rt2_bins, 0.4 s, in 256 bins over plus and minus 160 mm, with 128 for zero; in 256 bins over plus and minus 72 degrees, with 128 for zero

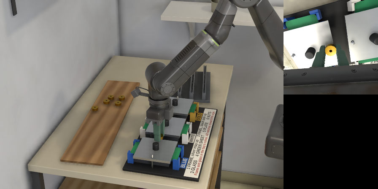R 506 259 73, 0 0 -100, -2 -100 0, 24. Base. Camera 17 1526 948, 35 -81 -47, -92 -39 -2

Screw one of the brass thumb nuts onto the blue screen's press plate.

0 128 128 125 128 128 77 255 128 128 128
